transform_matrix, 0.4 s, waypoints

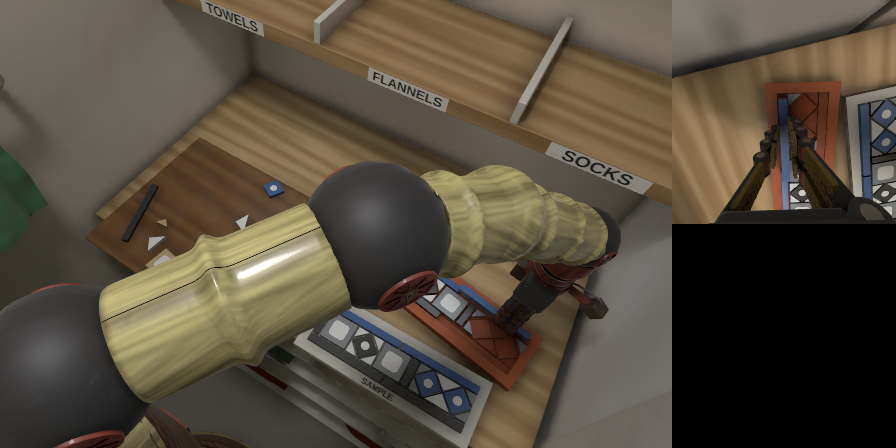R 659 -416 56, -1 2 -100, -98 18 1, 14. Base. Camera 193 -290 845, 49 27 -83, 52 -85 3
matrix: -0.181 -0.983 -0.010 0.659 -0.983 0.181 0.021 -0.416 -0.019 0.013 -1.000 0.056; gripper: 0.014
base: 0.000 0.000 0.000

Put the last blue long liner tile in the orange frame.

matrix: -0.185 -0.983 -0.003 0.661 -0.983 0.184 0.013 -0.423 -0.012 0.005 -1.000 0.052; gripper: 0.010
